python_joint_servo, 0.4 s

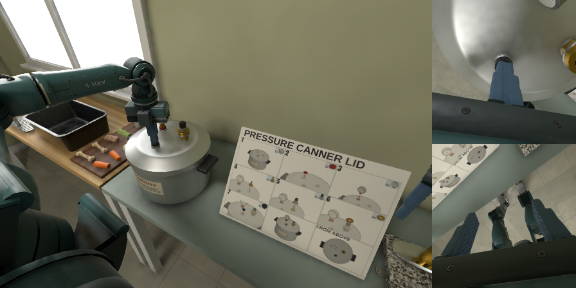R joints 129 36 -115 112 -61 79 85, 392 -128 1155, 0 0 -100, -32 -95 0, 75. L joints 113 82 -116 94 -88 87 -134, 406 495 1047, 0 1 -100, 56 -83 -1, 0. Torso joints 478. Base. Head 35 38. Camera 99 48 1418, 65 45 -61, 57 -82 0
right.servo_j([2.243, 0.620, -2.000, 1.956, -1.071, 1.379, 1.490])
right.gripper.move(0.075)
left.servo_j([1.975, 1.433, -2.018, 1.644, -1.529, 1.523, -2.346])
left.gripper.move(0.000)
torso.move(0.478)
base.move(0.000, 0.000, 0.000)
head.move(0.603, 0.662)

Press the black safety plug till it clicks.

right.servo_j([2.244, 0.619, -1.999, 1.954, -1.069, 1.381, 1.490])
left.servo_j([1.979, 1.436, -2.009, 1.649, -1.529, 1.537, -2.344])
left.gripper.move(0.037)
